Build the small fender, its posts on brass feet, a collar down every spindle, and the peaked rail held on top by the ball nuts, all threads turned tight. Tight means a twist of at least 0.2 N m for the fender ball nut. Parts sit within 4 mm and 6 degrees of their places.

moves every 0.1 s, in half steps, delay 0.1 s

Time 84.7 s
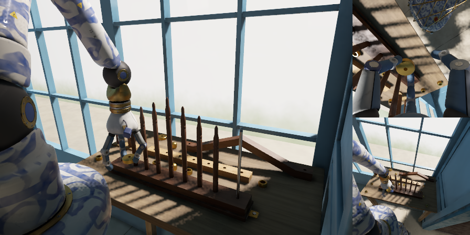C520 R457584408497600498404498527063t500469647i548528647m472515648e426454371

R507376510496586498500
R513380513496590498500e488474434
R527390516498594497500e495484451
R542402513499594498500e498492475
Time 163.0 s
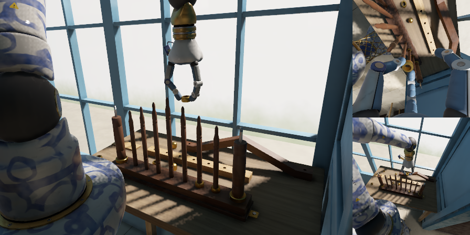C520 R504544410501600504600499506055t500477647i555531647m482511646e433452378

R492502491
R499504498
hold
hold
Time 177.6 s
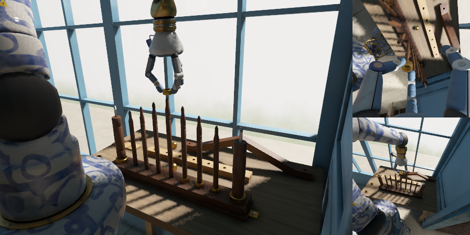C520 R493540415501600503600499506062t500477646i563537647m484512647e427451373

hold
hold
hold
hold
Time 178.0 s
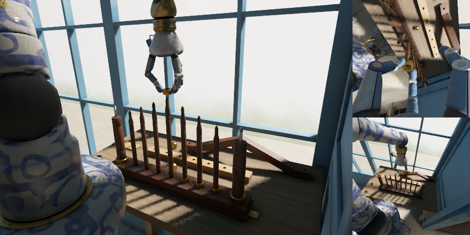C520 R493540415501600503600499506060t500476646i562536647m487513646e427451373

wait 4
R497504499496500500500
R496510498490500499500
R497516499489500502500
R500522500491500504500
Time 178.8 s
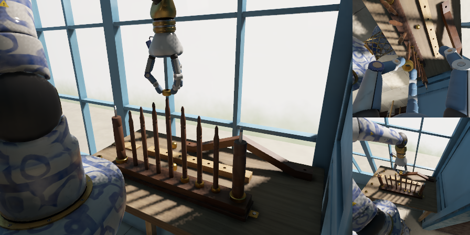C520 R492541415501600499600499506060t500476646i562536647m487513646e426452377

R503524501485500507500
R502522503474500512500
R502518506466500517500
R503514505461500521500
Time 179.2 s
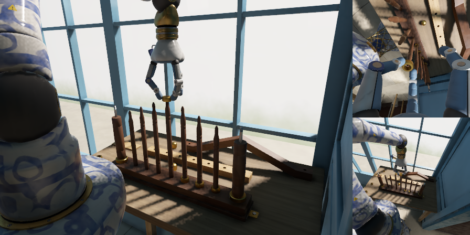C520 R492546415494598484600507506060t500476646i562536647m487513646e430460390

R503512505459500522500e539568582
R503510505459500522500e542572575
R502508503459500522500
R501508502461500521500
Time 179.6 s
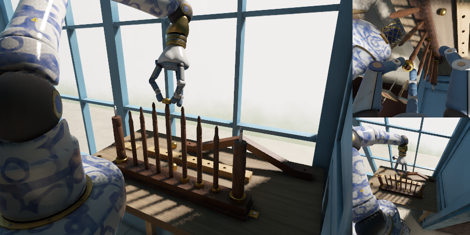C520 R492548415479587455597524501060t500476646i562536647m487513646e438475406

R501514502464500518500
R501520502469500515500
R501532502480500510500
R500546500492500505500
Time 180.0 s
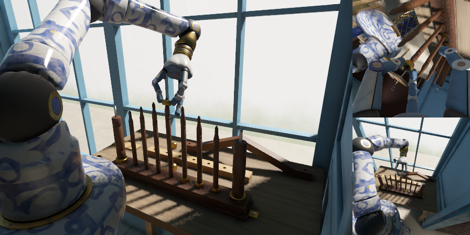C520 R492551415469570435593535494060t500476646i562536647m487513646e446487414

R500562500
R502574499e503540519
R502588499
R500596500
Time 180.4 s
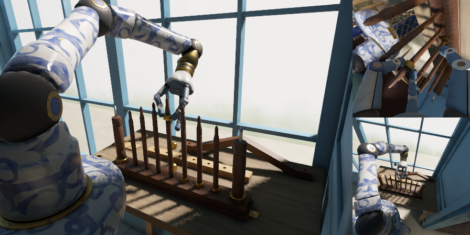C520 R492566415468567433593537493060t500476646i562536647m487513646e448496418

R500600500
R500600500
R500596500e510560515
R501590502
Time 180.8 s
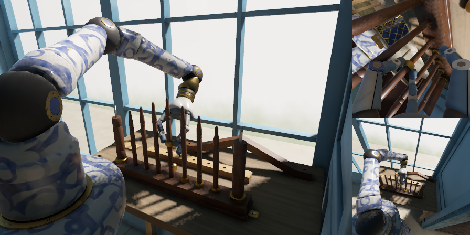C520 R492588415468567433593537492060t500476646i562536647m487513646e450508421

R500574500
R500556500
R500538500
R500524500
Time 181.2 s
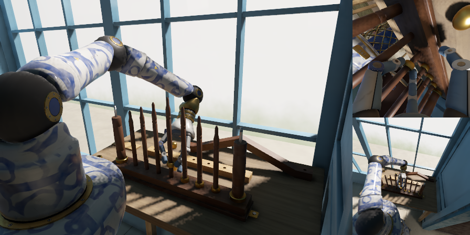C520 R492602415468567434593537492060t500476646i562536647m487513646e453517422

R500512500
R500504500500500500500
Rt500501501i494496499m492497500
Rt500502502m487495500
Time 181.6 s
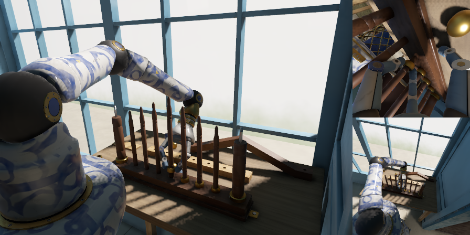C520 R492605415468568434593537493059t500476646i561535647m487513646e453518422

Rt500503502m484493499
Rt500505501m488493499
Rt500502500m499499500
Rt500499499m508504501
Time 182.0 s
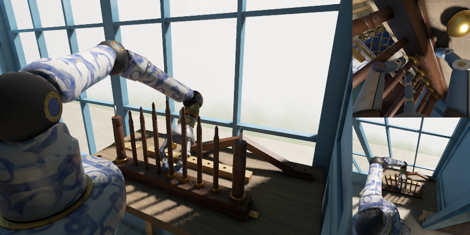C520 R492605415468568434593537493060t500480648i556532646m471505646e453518423

Rm510505501
Rt500498499
Rm504501500
hold
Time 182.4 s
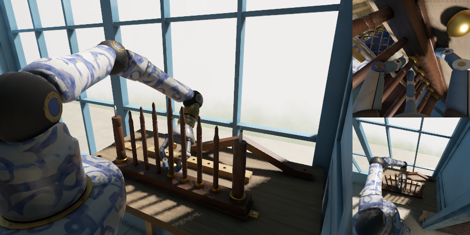C520 R492605415468568434593537493056t500478647i555532646m480510647e453518422

hold
hold
hold
hold
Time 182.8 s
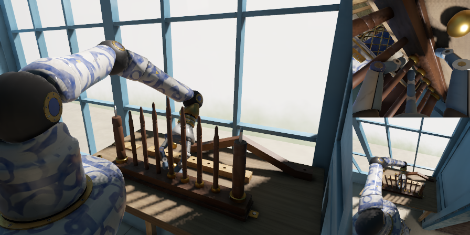C520 R492605415468568434593537493056t500477647i555532646m482510647e453518422

hold
hold
hold
hold
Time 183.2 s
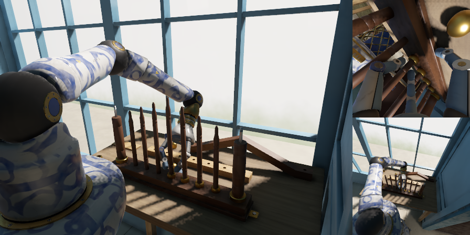C520 R492605415468568434593537493056t500477647i555532646m482510647e453518422

hold
hold
hold
hold
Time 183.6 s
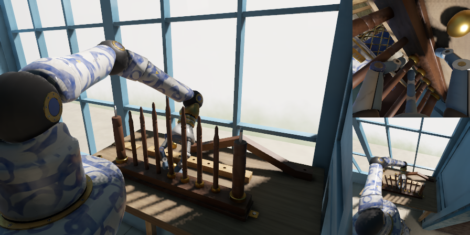C520 R492605415468568434593537493056t500477647i555532646m482510647e453518422

hold
hold
hold
hold
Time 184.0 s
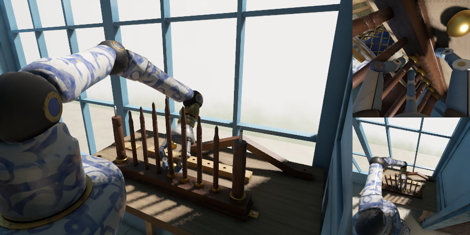C520 R492605415468568434593537493056t500477647i555532646m482510647e453518422

hold
hold
hold
hold
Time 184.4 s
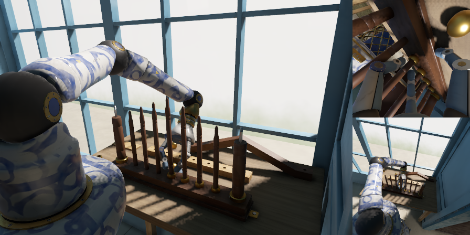C520 R492605415468568434593537493056t500477647i555532646m482510647e453518422

hold
hold
hold
hold
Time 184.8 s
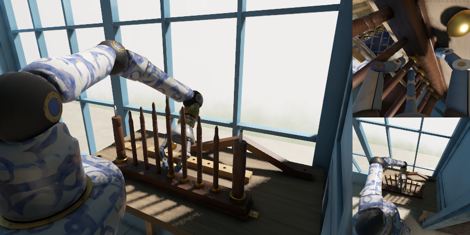C520 R492605415468568434593537493056t500477647i555532646m482510647e453518422

hold
hold
hold
hold
